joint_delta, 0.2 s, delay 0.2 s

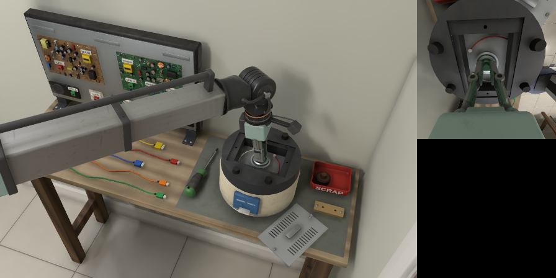R joints 39 84 199 199 -6 -79 52, 713 -571 142, 0 -14 -99, -100 0 0, 13. Torso joints 707. Base. Camera -15 -709 986, 63 25 -73, 37 -93 0

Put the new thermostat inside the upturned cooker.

R500499500500500503500518 B500500500
